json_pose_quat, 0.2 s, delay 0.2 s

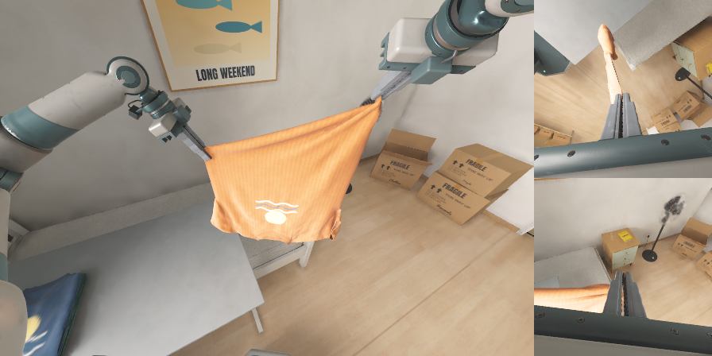R 596 -206 805, 77 0 -64, -3 -100 -3, 5. L 599 244 606, 17 -42 -89, 98 8 16, 3. Base. Camera 141 9 920, 76 7 -65, 9 -100 0
{"right": {"position": [0.596, -0.206, 0.805], "rotation": [0.007, -0.906, 0.019, -0.422], "gripper": 0.005}, "left": {"position": [0.599, 0.244, 0.606], "rotation": [0.212, 0.674, 0.702, -0.092], "gripper": 0.003}, "base": [0.000, 0.000, 0.000]}

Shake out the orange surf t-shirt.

{"right": {"position": [0.595, -0.206, 0.805], "rotation": [0.006, -0.906, 0.019, -0.422], "gripper": 0.003}, "left": {"gripper": 0.000}}
